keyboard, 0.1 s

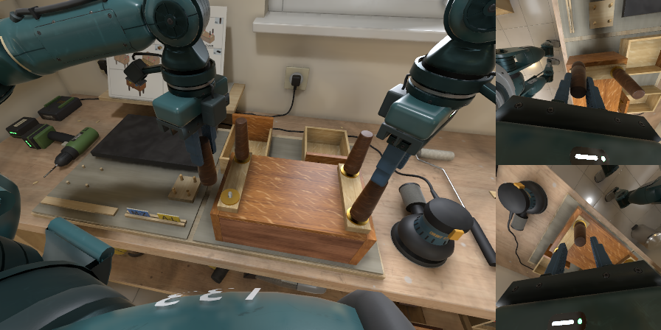R 214 248 242, 1 100 0, -77 1 -64, 44. L -77 270 301, 0 100 0, 50 0 87, 27. Base. Head 26 45. Camera 541, 0 71 71, 100 0 0

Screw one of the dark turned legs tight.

L> d9 f5 s3 q1 x26
